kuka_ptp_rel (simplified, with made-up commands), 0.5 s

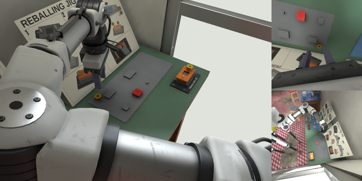R joints -30 104 95 102 -103 -82 -91, 716 -180 89, 0 -1 -100, -36 93 -1, 40. Torso joints 605. Base. Camera 397 197 546, 31 -62 -72, -88 -48 3

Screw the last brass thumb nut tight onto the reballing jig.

PTP_REL {A1 -0.30, A2 -2.83, A3 2.84, A4 -0.47, A5 3.44, A6 2.09, A7 -2.85}
